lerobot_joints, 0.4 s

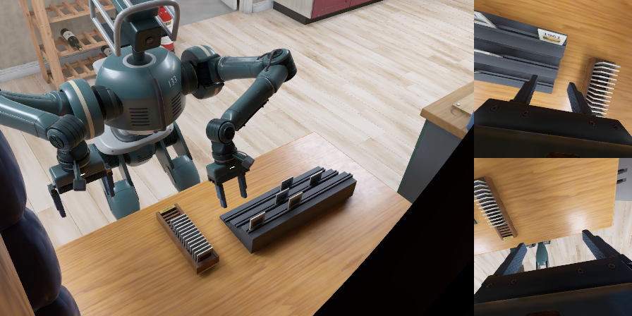R joints -19 127 34 105 -54 89 -148, 394 -326 1005, 0 0 -100, 0 -100 0, 110. L joints 115 20 -110 101 -89 71 -100, 491 43 886, 34 0 -94, 0 -100 0, 59. Torso joints 252. Base. Camera 1162 -457 1772, -60 45 -66, 58 82 3
{"right_j1.pos": -19.3, "right_j2.pos": 126.8, "right_j3.pos": 33.5, "right_j4.pos": 105.0, "right_j5.pos": -54.3, "right_j6.pos": 89.4, "right_j7.pos": -148.2, "right_grip.pos": 100, "left_j1.pos": 115.3, "left_j2.pos": 20.4, "left_j3.pos": -109.9, "left_j4.pos": 101.5, "left_j5.pos": -88.7, "left_j6.pos": 71.2, "left_j7.pos": -99.8, "left_grip.pos": 54, "t1.pos": 251.5, "forward.pos": 0.0, "left.pos": 0.0, "turn_left.pos": 0.0}

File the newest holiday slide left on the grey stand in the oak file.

{"right_j1.pos": -19.4, "right_j2.pos": 126.8, "right_j3.pos": 33.5, "right_j4.pos": 105.1, "right_j5.pos": -54.4, "right_j6.pos": 89.3, "right_j7.pos": -148.1, "right_grip.pos": 100, "left_j1.pos": 116.3, "left_j2.pos": 33.3, "left_j3.pos": -112.5, "left_j4.pos": 96.5, "left_j5.pos": -87.0, "left_j6.pos": 70.6, "left_j7.pos": -118.0, "left_grip.pos": 54, "t1.pos": 252.5, "forward.pos": -0.2, "left.pos": 0.2, "turn_left.pos": 0.0}
